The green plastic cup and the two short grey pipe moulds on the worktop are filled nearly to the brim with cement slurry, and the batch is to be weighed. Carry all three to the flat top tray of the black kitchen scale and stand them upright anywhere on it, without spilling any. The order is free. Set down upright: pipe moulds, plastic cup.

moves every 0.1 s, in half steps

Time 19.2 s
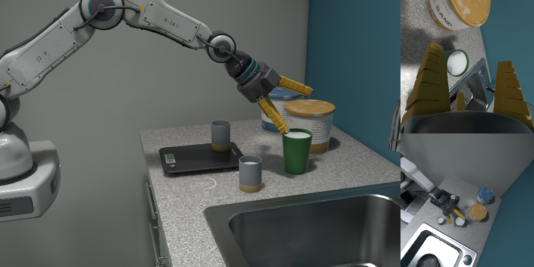C520 R554585504570571508570430509101e450518492

R543550506
R543554506
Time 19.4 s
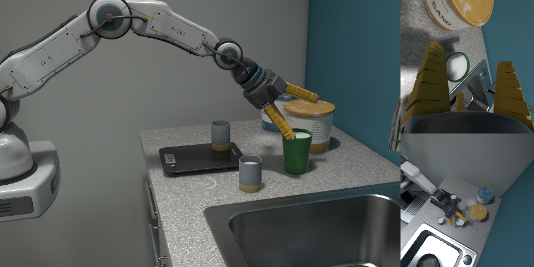C520 R558590505570571508571430509101e454524492

R532542504
R518520502
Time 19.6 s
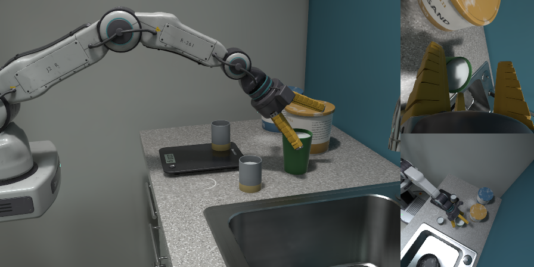C520 R562595506570571508571430509101e457530493

R507506500
hold
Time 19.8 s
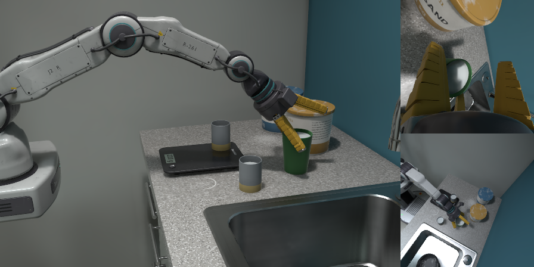C520 R563596506570571508571430509101e458532493

hold
R502502499500500500468
